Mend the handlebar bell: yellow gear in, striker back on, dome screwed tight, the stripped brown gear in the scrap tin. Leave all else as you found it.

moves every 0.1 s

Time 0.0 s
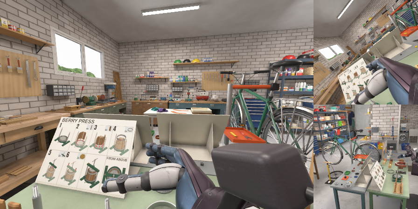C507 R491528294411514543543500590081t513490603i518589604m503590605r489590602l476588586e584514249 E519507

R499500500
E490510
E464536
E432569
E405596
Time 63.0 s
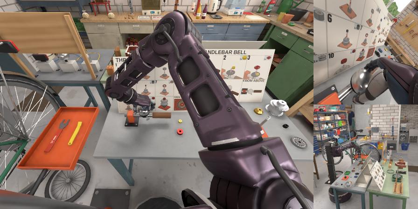C547 R484614347500600500593500537066t512500605i520578606m505579606r492534555l482533550e510526321 E473547

R500499499500499500500
Rt500504500i500497500m500496500
R500499498500498500500t500504500i500497500m500495500
Rt500504500i500497500m500495500
R499499499500497500500t500504500i500497500m500495500
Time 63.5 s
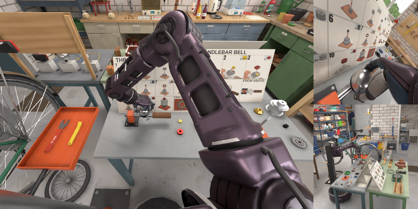C547 R484613347500600500592500539055t513505605i520573606m505572606r492534555l482533550e511526321 E473547

R499500499500497500500t500499500i500496500m500495500
R499500499500494500500m500500499
R499499499500486500500t500501500i500501500m500499499
R499499499500475500500t500509500i500498500m500496499l500500499
R499499499501460500500t501516499i499494500m500492499r500500498l500500498
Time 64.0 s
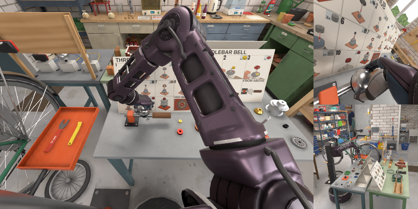C547 R484613347500600499580501560053t513506605i520572606m505571605r492534555l482533550e512524321 E473547

R500499499501447500500t501519498i499491499m500490498l501500498
R500499498500439500500m500490498r500500497l501500498e549500509
R500499498499438500500t501519498i500491499m500489498l501500498e570518515
R499499498500437501500r500500498e583533515
R499499498500437501500t500518498r500500498l500500498e584539507
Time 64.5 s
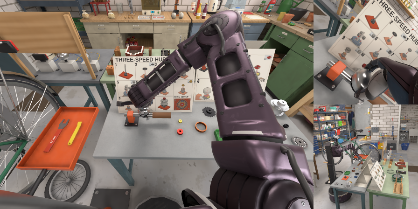C547 R484613347500600499494501600051t513508605i520572605m505571605r492534552l483533547e536527325 E473547

R499499498500437501500r500500498l500500498e578543499
R500498498500438501500e565538492
R500498498501445501500m501488498r500500498l500500498
R500499498500452501500
R500499498499458500500
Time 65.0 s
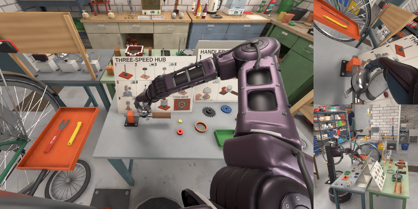C547 R484613347501600500417501556051t511508604i520572605m505571605r492534549l482533544e561538322 E473547

R500498499499463501500t502517498i499490500r499501499l500501499e499489498
R500498499500468501500e504507500
R500498499500471501500e511527501
R500498499500470500500e510535502
R500498499500462500500t502518498r500501499l500501499e503541504
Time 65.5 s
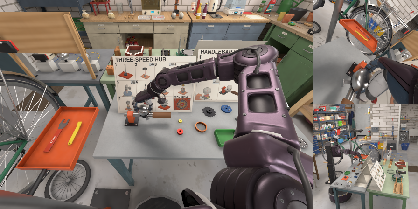C547 R484613347501600500400501506051t512508604i520572606m505571605r491535548l482534543e563543322 E473547

R500498498500451500500
R500498498500442500500
R500498498500438501500e458515514
R500498498500444501500
R500497498500455501500e461500509
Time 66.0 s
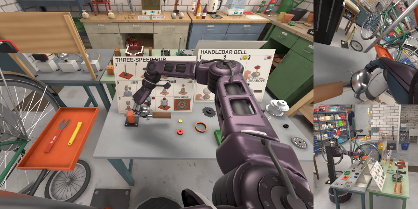C547 R484613347500600500433499425051t513508605i520572606m505571605r491535547l482535543e550554327 E473547

R500498497501464500500
R500498497501467499500
R500498498501476499500e462463501
R500497499501487499500
hold
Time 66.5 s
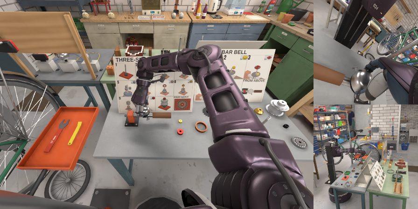C547 R484613347500600500467500406051t513506604i520570606m505570605r491535547l482535543e535545329 E473547

hold
hold
R501498499500501500500t501514499i499495500m500493499r500501500
R501499499500503500500t500504500i500498500m500498500r500501500
R501499499500507500500t500499500i500501500m500501500r500499500
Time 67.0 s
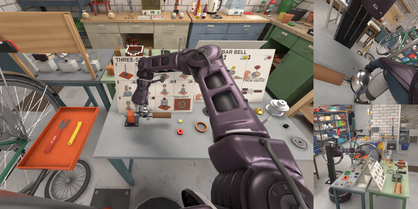C547 R484613347500600500465500406053t512506604i520571606m505571606r492536547l482535543e535545329 E473547

R500500499500513500500t501496500i500503500m500503500r500499500
R500500499500530500500t501495500i500505500m500506500e531504498
R500500499500546499500t501493500i500507500m500508500r500500502l500499501e548509495
R501500499500556500500t500496500i500505500m500506500r500499505l500498504e557509491
R500499498501559500500t500499500m500502500l500499503
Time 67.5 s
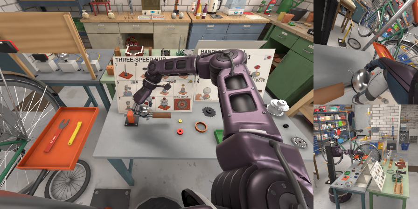C547 R484613347501600500417501444068t513499604i520579606m505579606r492534550l482534545e549547327 E473547

R499499498501558501500l501499505
R498499498501556500500r500500502e529481488
R499499498500546501500r500500502l501499503
R499498498500534502500
R499499499500526501500r500500502l500500501
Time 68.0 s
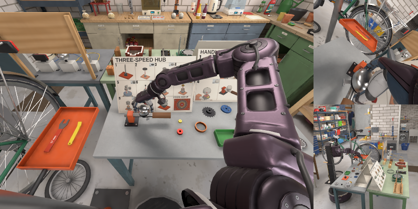C547 R484613347500600500401500516067t513500604i520579606m505579606r492534554l482533549e561539323 E473547

R499499499500524500500l500500501e486468497
R499500497499524500500e491481498
R499500496499529500500r500500501e507511500
R499500498500537500500e518536502
R500499502501544500500e513543504
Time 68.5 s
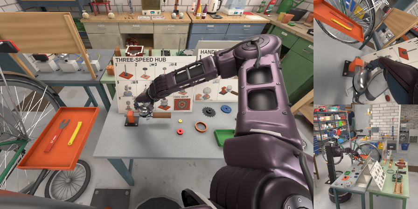C547 R484613346501600499420501560067t513500604i520579606m505579606r492534555l482533550e561537322 E473547

R500498502501551500500
R499499500501556500500
R498499499501559500500e459498512
R498500499500559500500e445480511
R499500499500560499500e432465506
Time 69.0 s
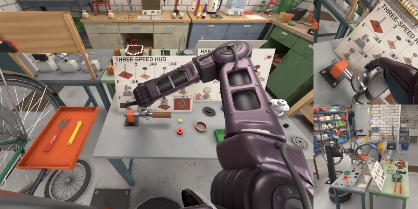C547 R484613347499600499500501600067t513500604i520579606m505579606r492534555l482533550e549542327 E473547

R500499499500560499500e429461499
R500499499501560498500e428463491
R500498499500560498500e431468485
R500498499500560498500e437476482
R499498500500555499500e453489486
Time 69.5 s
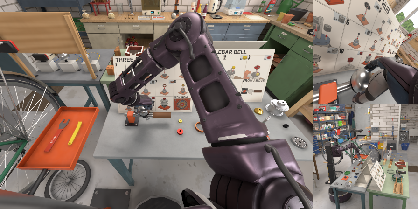C547 R484614347500600499583500556067t513500604i520579606m505579606r492534555l482533550e518527324 E473547

R499498500501536500500
R499498499500516500500
hold
hold
Rt500502500i500501499
Rt500505500i500497499m500496499
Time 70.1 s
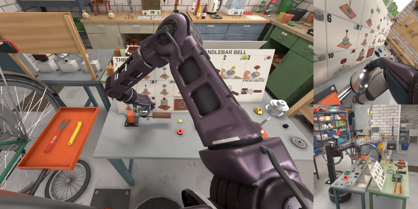C547 R484613347500600500593500537066t513500604i520579606m505579606r492534555l482533550e511527322 E473547

R500500500500499500500t500505500
Rt500505500i500494500m500495500
R500500499500498500500t500505500i500493500m500495500
Rt500501500i500493500m500495500
R500499499501497500500i500494500m500495500
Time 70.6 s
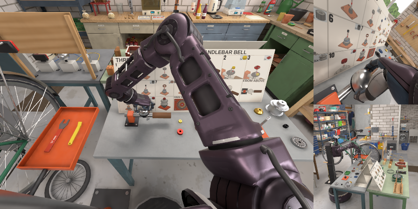C547 R484613347500600499592500539054t513505604i520572605m505572605r492534555l482533550e512527322 E473547

R500499499501497500500t500501500i500499500m501500500
R499499499500494500500t500509500i499497500m500498500r500500499l500500499
R498499498500486500500t500518499i499494500m500495499r500500497l500500498
R499499499500475500500t501521498i499491500m500492499l501500498
R500499499500460500500l501500498e514485497
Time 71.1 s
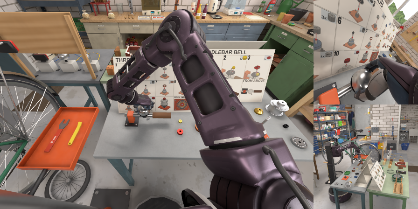C547 R484613347500600500584500555052t513507604i520571605m505571605r492534553l482533548e513525322 E473547

R501499499500447500500t501519498i500489499m500490498r500500498l501500498e530489502
R500499498500439500500r500500498e550501509
R500499498500437501500r500500498l500500498e570519515
R499499498500437501500e579531512
R499499498500437501500r500500498l500500498e583541506
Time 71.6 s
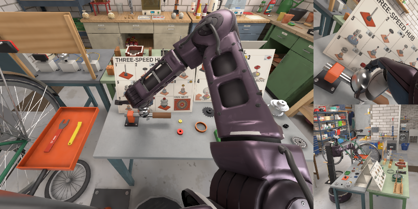C547 R484613347500600499504501600051t513507604i520571605m505571605r492534551l483533546e537528325 E473547

R499498498500437500500e579542497
R500498498500438500500e566538491
R501499498500444501500r500501498l500501499e546524489
R501499498500452501500
R500499498500457501500
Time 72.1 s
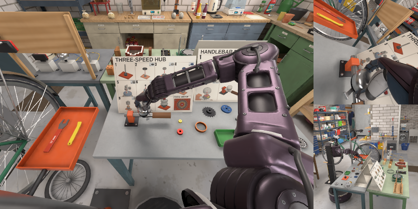C547 R484613347501600500421501561051t512508604i520572605m505572605r492534548l482533544e562541322 E473547

R500498499500461501500e503496498
R500498500500464501500e505512500
R500498500500466500500e505527502
R500498499500463500500t502518498i499488499r499501499l500501499e502533503
R500498499500453500500
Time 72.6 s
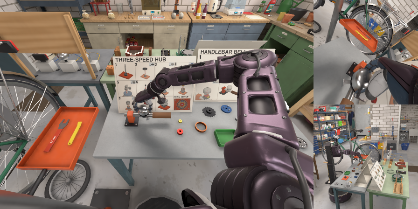C547 R484613347501600500400501505051t513508605i521571605m505571605r492535548l482534544e564547323 E473547

R500498499500444500500
R500498498500439501500
R500498498499440501500e455511513
R500497498500450500500e457499511
R500497498500460500500e461489508
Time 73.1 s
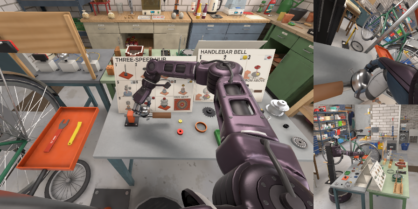C547 R484613347500600500435499424051t513508605i520571605m505571605r491535547l482535543e548555328 E473547

R500498497500467500500
R500498498500472500500e458465502
R500497499501483499500
hold
R501498499501499500500
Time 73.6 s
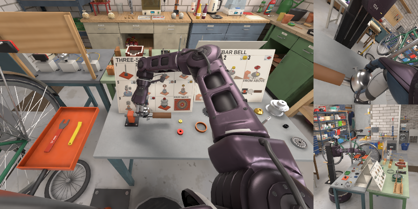C547 R484613347500600500467500406051t513506604i520570605m505570605r491535547l482535543e535545329 E473547

hold
hold
R500498499500501500500t502518499i499491500m500492499r500501500
R500499499500503500500t501508500i499496500m500497500
R500499499500507500500t500499500i500501500m500501500r500499500
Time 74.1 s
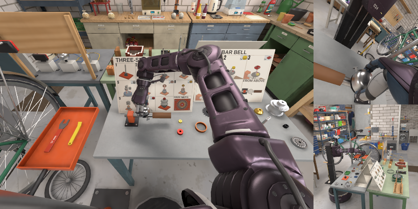C547 R484613347500600500466500406052t513507605i520571605m505571605r491536547l482535543e535545329 E473547

R500500499500513499500t500497500i500502500m500502500r500499500
R500500499500529499500t500495500i500504500m500504500e531507498
R500500499500546500500t501493500i500507500m500507500r500500501l500499502e550512495
R501500499501556500500t500495500r500499505l500499505
R501499499501559501500t500498500i500503500m500503500r500499504
